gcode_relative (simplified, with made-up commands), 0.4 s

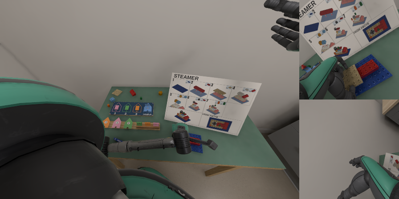R 552 -37 535, 58 80 15, 80 -53 -27, 96, tips 15 -12 123, 21 106 124, 4 106 125, -13 107 122, -28 104 102. L 364 40 36, 3 -9 -100, -94 -34 1, 36, tips 15 -12 112, 16 -81 112, 6 -45 63, -10 -43 56, -22 -42 51. Base. Head 34 44. Camera 96 46 578, 55 40 -73, 56 -83 -4

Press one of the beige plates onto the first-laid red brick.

T2 G91 G1 X-0.7 Y0.7 Z-11.3 A0.0 B0.0 C0.0 S21.2
